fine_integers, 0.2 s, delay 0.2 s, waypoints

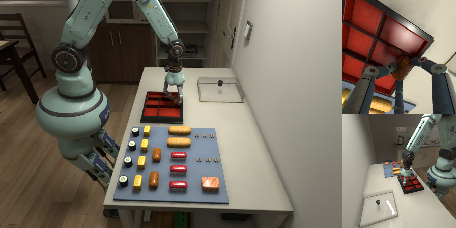R 415 42 56, -1 -1 -100, 100 -2 -1, 46, tips 0 -14 147, 34 20 147, -35 20 147. Base. Camera 424 -834 641, -2 79 -62, 100 3 0
41507,4192,5608,-22461,-21964,152,4606,0,-1382,14701,3365,1977,14696,-3466,2044,14727,0,0,0

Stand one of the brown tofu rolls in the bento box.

41732,4134,4892,-22467,-21971,135,3203,0,-1124,14602,2886,1735,14600,-3132,1888,14682,-51,28,0
